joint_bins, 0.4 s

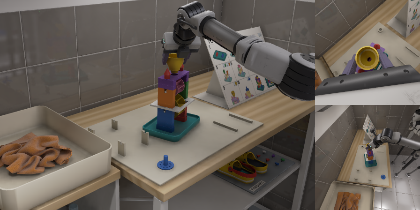R joints -92 92 76 108 68 65 24, 720 207 255, 52 -41 -75, -62 -78 0, 57. Torso joints 638. Base. Camera 28 1183 590, 57 -73 -38, -78 -62 2

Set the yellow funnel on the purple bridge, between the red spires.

127 126 131 129 131 126 129 119 128 128 128 128
